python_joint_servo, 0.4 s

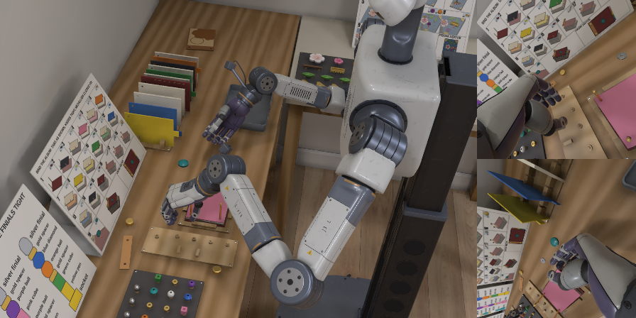R joints -1 24 -9 119 45 -66 117, 499 -121 110, 39 91 -16, 40 -32 -86, 10, tips 15 35 124, 21 60 126, 4 59 125, -13 60 121, -28 62 109. L joints 26 45 -41 122 24 -82 51, 498 201 96, 0 0 -100, -100 0 0, 31, tips 15 -24 125, 21 -70 126, 4 -70 126, -12 -70 122, -28 -72 110. Torso joints 734. Base. Camera 230 1342 1325, 9 -75 -66, -98 -17 6
right.servo_j([-0.023, 0.414, -0.161, 2.084, 0.781, -1.151, 2.036])
right.gripper.move(0.010)
right.move_thumb(0.015, 0.035, 0.124)
right.move_index(0.021, 0.060, 0.126)
right.move_middle(0.004, 0.059, 0.125)
right.move_ring(-0.013, 0.060, 0.121)
right.move_little(-0.028, 0.062, 0.109)
left.servo_j([0.451, 0.781, -0.711, 2.133, 0.414, -1.436, 0.887])
left.gripper.move(0.031)
left.move_thumb(0.015, -0.024, 0.125)
left.move_index(0.021, -0.070, 0.126)
left.move_middle(0.004, -0.070, 0.126)
left.move_ring(-0.012, -0.070, 0.122)
left.move_little(-0.028, -0.072, 0.110)
torso.move(0.734)
base.move(0.000, 0.000, 0.000)

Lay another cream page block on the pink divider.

right.servo_j([-0.209, 0.209, -0.106, 2.174, 0.204, -0.890, 2.073])
right.move_thumb(0.015, 0.034, 0.124)
right.move_ring(-0.013, 0.059, 0.121)
left.move_index(0.021, -0.069, 0.126)
left.move_little(-0.027, -0.072, 0.110)
